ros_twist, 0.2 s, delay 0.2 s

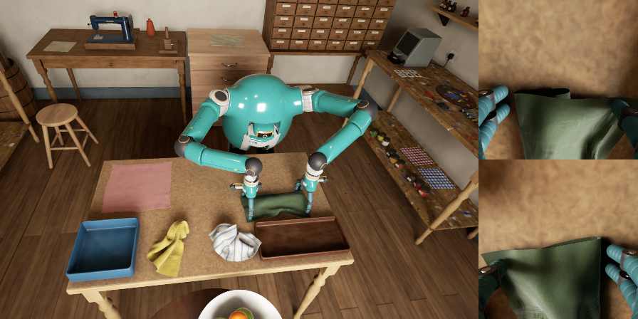R 529 -133 16, -1 1 -100, -100 0 1, 110, tips 0 -65 146, 12 61 147, -12 62 147. L 514 124 16, -1 -2 -100, 100 0 -1, 114, tips 0 68 145, 12 -63 147, -12 -63 147. Base. Camera 1262 -337 1000, -71 14 -69, 13 99 7

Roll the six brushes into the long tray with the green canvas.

right_twist: {linear: {x: 0.019, y: -0.001, z: 0.000}, angular: {x: 0.00, y: 0.00, z: 0.00}}
right_gripper: {position: 0.116}
right_thumb: {thumb_x: 0.000, thumb_y: -0.004, thumb_z: -0.005}
right_index: {index_x: 0.000, index_y: 0.000, index_z: 0.000}
right_middle: {middle_x: 0.000, middle_y: 0.000, middle_z: 0.000}
left_twist: {linear: {x: 0.011, y: 0.003, z: -0.001}, angular: {x: 0.00, y: 0.00, z: 0.00}}
left_gripper: {position: 0.122}
left_thumb: {thumb_x: 0.000, thumb_y: 0.007, thumb_z: -0.002}
left_index: {index_x: 0.000, index_y: -0.008, index_z: 0.000}
left_middle: {middle_x: 0.000, middle_y: -0.005, middle_z: 0.000}
cmd_vel: {linear: {x: 0.000, y: 0.000}, angular: {z: 0.00}}
